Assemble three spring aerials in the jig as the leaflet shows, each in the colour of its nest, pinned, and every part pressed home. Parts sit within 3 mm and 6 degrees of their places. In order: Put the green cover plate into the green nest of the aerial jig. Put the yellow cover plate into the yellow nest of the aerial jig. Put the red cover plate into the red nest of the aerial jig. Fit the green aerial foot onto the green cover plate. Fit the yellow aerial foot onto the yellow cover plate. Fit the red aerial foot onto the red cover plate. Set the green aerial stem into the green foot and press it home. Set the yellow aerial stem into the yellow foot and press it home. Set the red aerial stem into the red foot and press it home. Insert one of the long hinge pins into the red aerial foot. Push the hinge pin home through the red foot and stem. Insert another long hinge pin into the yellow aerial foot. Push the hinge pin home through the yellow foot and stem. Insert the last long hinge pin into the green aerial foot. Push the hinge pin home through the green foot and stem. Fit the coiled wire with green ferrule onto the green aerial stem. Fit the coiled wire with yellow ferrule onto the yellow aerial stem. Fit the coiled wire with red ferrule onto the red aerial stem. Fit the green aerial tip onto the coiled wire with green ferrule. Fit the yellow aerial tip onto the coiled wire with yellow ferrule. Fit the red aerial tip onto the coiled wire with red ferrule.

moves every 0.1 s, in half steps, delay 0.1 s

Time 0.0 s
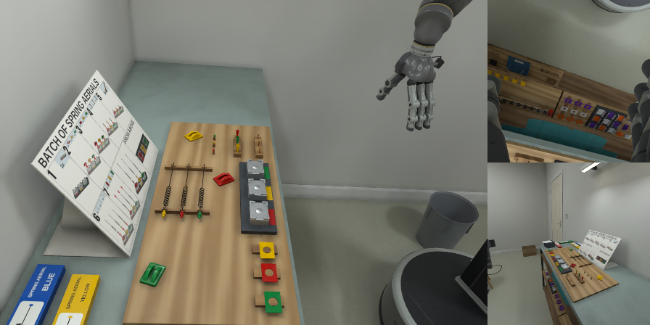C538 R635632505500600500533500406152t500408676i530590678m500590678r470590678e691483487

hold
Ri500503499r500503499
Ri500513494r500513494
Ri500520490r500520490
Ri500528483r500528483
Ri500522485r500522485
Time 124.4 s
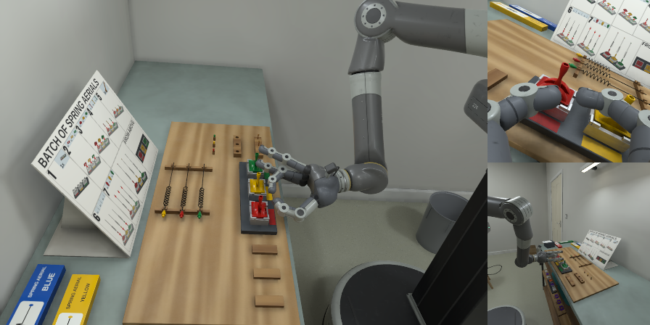C538 R537657427405514474470469590014t500480658i530625657m500518660r470620662e596558495

R563488584503500451500e573370562
R562492590503498449500r500503497e580362548
R550498589505498449500r500503497e568360517
R536504591506498449500r500503497e546364481
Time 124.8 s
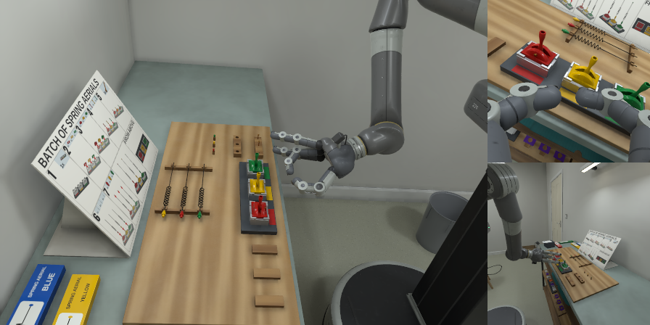C538 R550655445415546474461480590014t500480658i530625657m500517660r470618663e611530505

R520504590507498451500r500503497e525376455
R504504590509500453500r500504496e517398450
R491504587509500455500e516426460
R480504579510500461500r500506495
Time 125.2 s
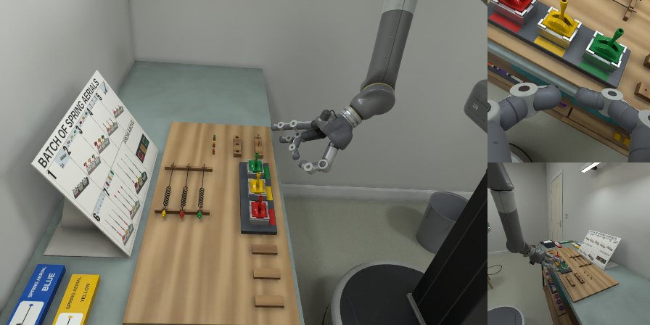C538 R554657464437574477456489589014t500480658i530625657m500517660r470615665e617509497

R475504569510498467500
R472504561511498469500
R468504558511500469500r500505496
R464506554511502471500r500505496
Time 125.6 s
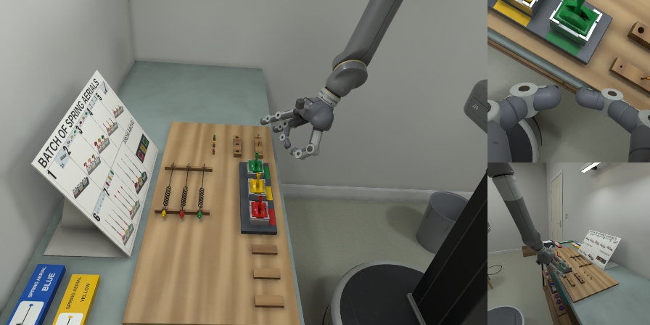C538 R549658479457589482453494588014t500480658i530625657m500517660r470618663e622510502

R461508552511500471500r500505496e487534513
R455510553513500468500r500504496e454530485
R444512554516500464500r500503497e423532460
R440512555516500462500e410544449
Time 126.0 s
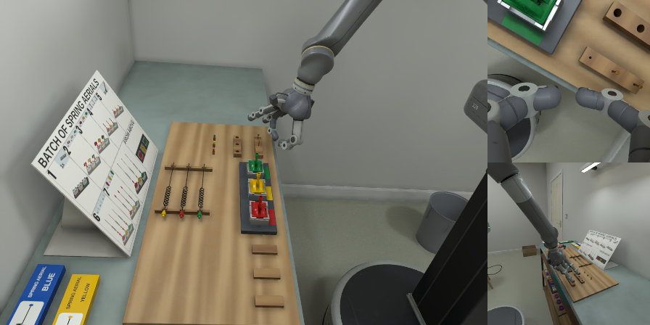C538 R540660491479597491452498588014t500480658i530625657m500517660r470623659e614518501

R445510546515500468500
R462508534512500477500
R482504518507500487500
hold
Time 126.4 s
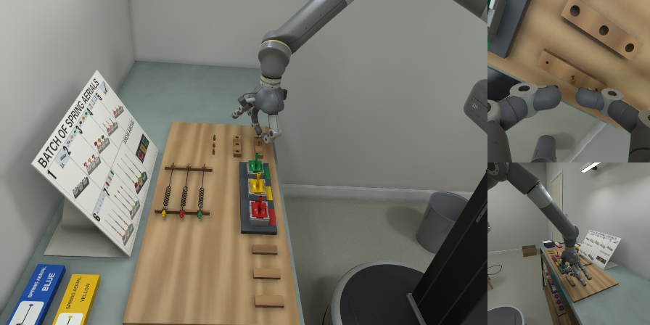C538 R530662500500600499452501588014t500480658i530625657m500518660r470624657e602527494

R502500500
hold
R500504498
R500518500
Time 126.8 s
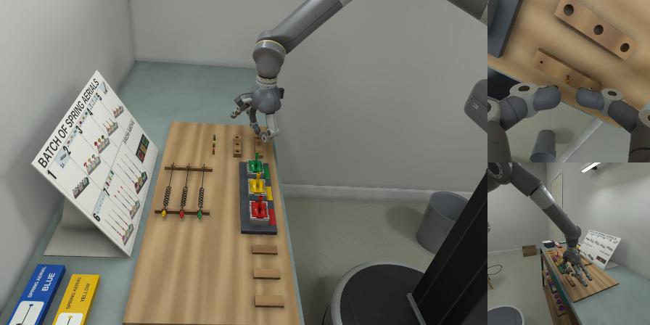C538 R530663501500600500452500588014t500480658i530625657m500517660r470624657e602527494

R500530500
R500530500
R498520500
R500510500
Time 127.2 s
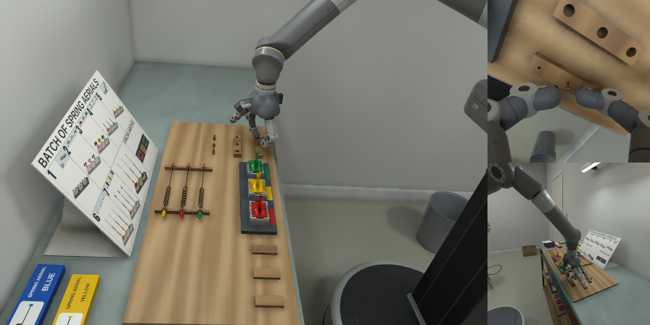C538 R530668501500600500452500587014t500480658i530625657m500517660r470624657e600531494

hold
hold
Rt500502500m500498500
Rt500505500m500494500
Rt500505500
